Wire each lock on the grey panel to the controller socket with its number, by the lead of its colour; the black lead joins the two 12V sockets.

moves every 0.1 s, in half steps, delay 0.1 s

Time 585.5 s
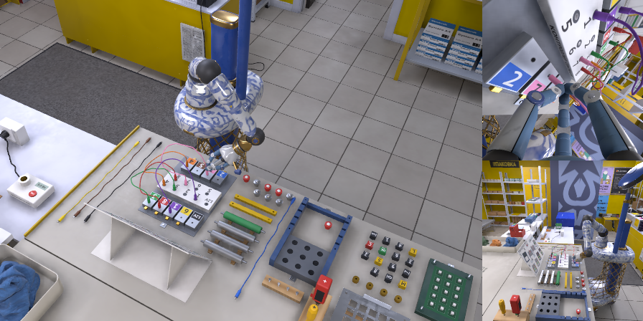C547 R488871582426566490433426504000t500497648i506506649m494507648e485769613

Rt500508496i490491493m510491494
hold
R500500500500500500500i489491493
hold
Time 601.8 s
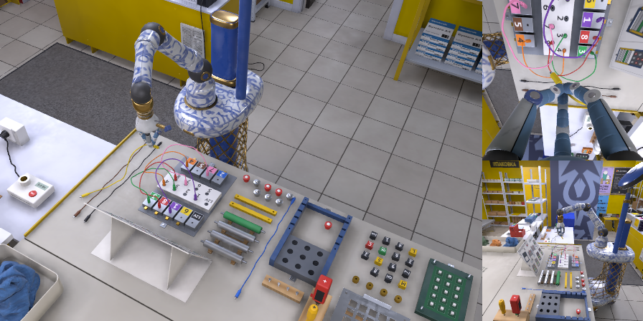C547 R433823566500600502417501445000t500496647i506504648m494504648e430752647

R574548383472524545500
R578554389471522547500
R579564398473518547500e587546405
R579574408478514545500
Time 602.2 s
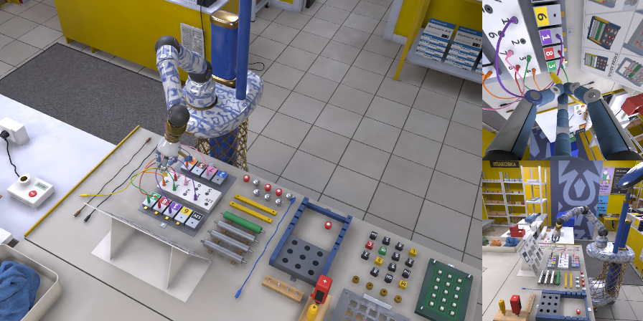C547 R449835540464592486415461464000t500496647i507504648m494504648e450758625

R573586423482510540500
R566592440487508534500
R547590462491504524500
R530586477493500517500
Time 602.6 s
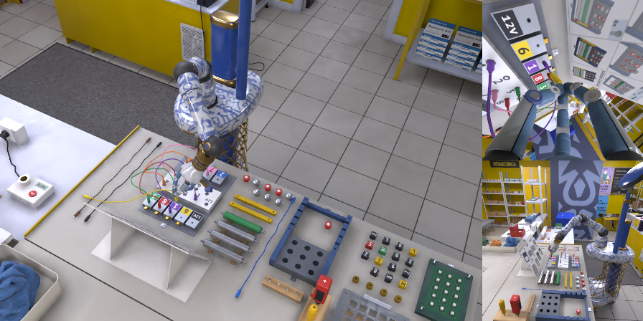C547 R461852527442580483425440474000t500495647i507504648m494504648e466774608

R515572489
R508558497e505534483
R504538501
R502524501
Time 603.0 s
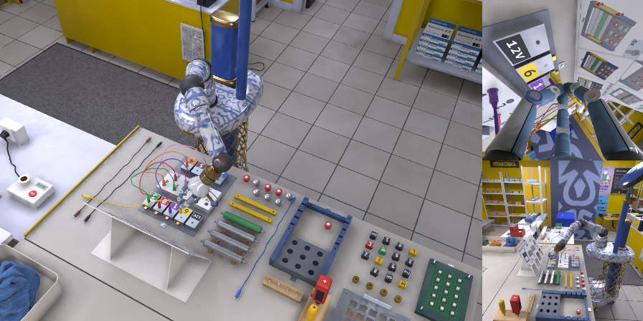C547 R463864526440577481427437474000t500495647i507504648m494504648e469780605

hold
hold
hold
hold
R500500500
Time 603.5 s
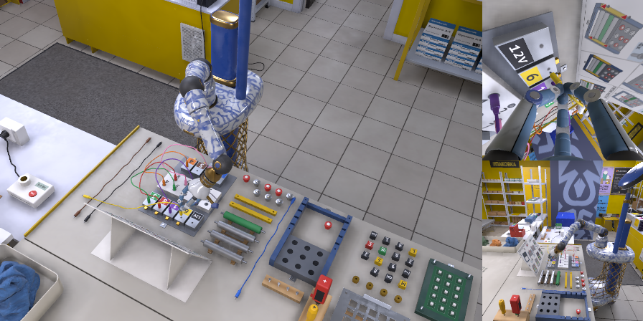C547 R463866526440577481427437474000t500495647i507504648m494504648e469782604

R500502500
R501504498
R501504498
R501504498
R500504500
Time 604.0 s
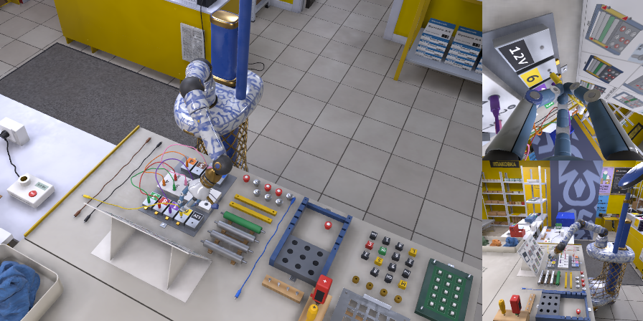C547 R463867525440577481427437474000t500495647i507504648m494504648e469783604

hold
hold
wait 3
R500502500
hold
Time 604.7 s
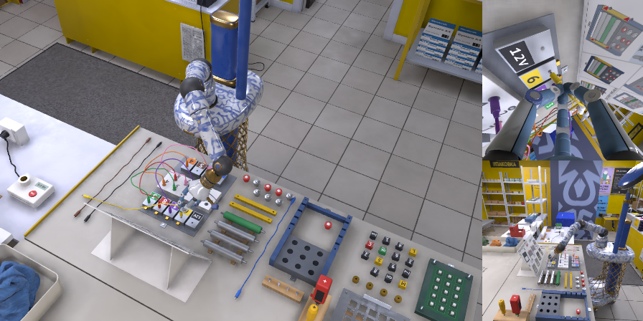C547 R463868525440577481427437474000t500495647i507504648m494504648e470783604

R498502499
R498502499
hold
R500502500
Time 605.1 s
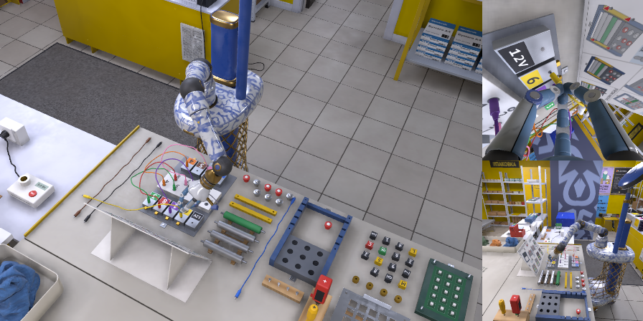C547 R463868525440577481427437474000t500495647i507504648m494504648e470784603

hold
R499502502
hold
R500502500
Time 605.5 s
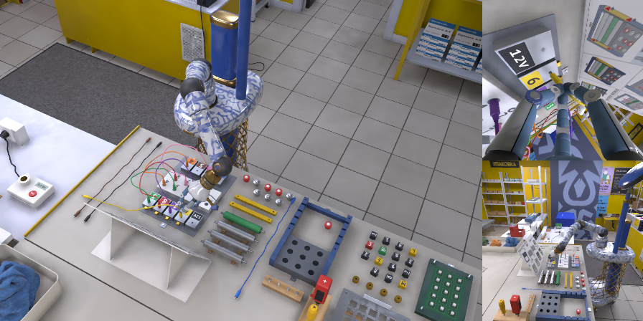C547 R463868525440577481427437474000t500496647i506504648m494504648e469784603

hold
R500502500
R499502502
R499504502
